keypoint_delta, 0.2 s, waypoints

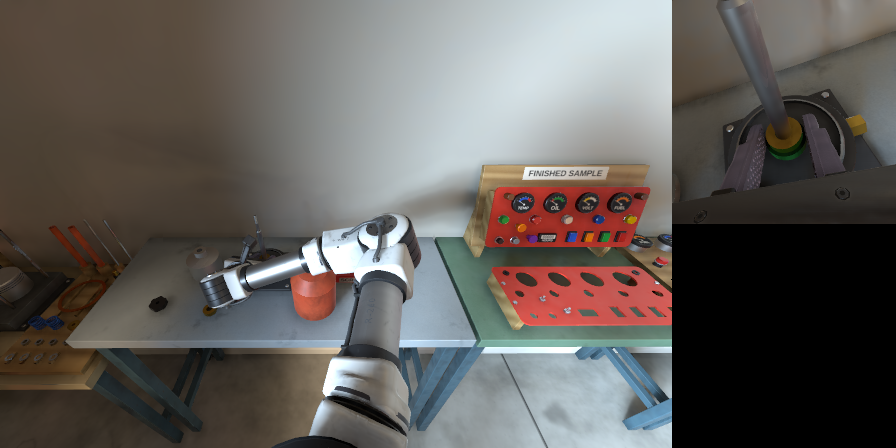R -209 562 540, 15 49 86, 99 -1 -17, 36. Base. Camera 1473, 0 63 78, 100 0 0

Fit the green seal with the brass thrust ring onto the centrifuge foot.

R500500500485502500511501496 B500500500
